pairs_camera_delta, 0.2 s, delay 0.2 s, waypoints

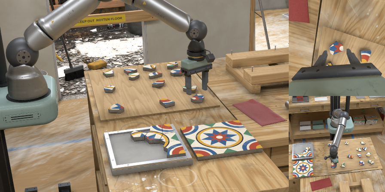R 195 -26 1791, 5 92 38, -84 24 -49, 64. Base. Camera 723, -5 -92 -38

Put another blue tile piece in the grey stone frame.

position x=+1 y=+19 z=+9 | base forward=+0 left=-1 turn_left=+0.0
